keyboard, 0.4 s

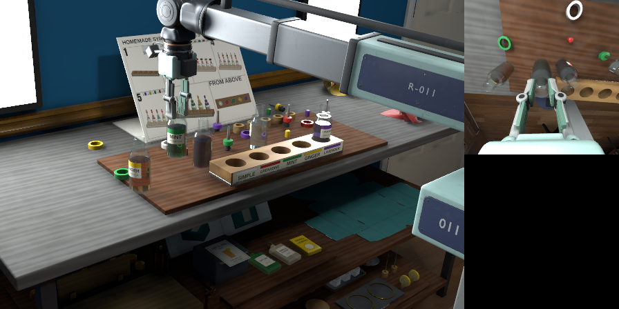R -105 417 1231, 0 100 0, 69 0 73, 24. Base. Camera 588, 2 39 92, 100 -5 0

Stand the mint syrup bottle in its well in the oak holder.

> x24
